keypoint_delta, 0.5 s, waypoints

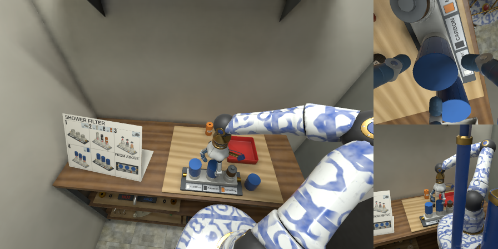R 122 646 366, -1 100 0, -83 -1 -56, 68, tips 0 -42 147, 37 21 146, -36 21 146. Base. Head 5 47. Camera 821, 0 73 68, 100 0 0

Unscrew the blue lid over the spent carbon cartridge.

R500500501501500401499500595t500500500i500500500m499500500 B500500500
